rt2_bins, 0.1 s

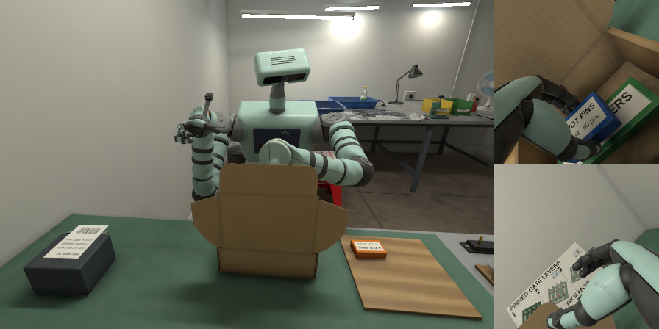R 605 -171 298, 70 71 0, 71 -70 0, 60, tips 13 3 105, 18 75 106, 3 75 105. L 650 -15 56, 0 0 -100, -100 0 0, 39, tips 12 -12 104, 18 -63 105, 3 -64 105. Base. Camera 1143 -4 449, -92 -11 -38, -11 99 -1

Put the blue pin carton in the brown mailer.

0 128 128 128 128 128 128 67 128 128 128 128 128 128 128 128 128 128 128 124 128 128 128 180 128 133 130 128 125 129 128 126 128 128 128 128
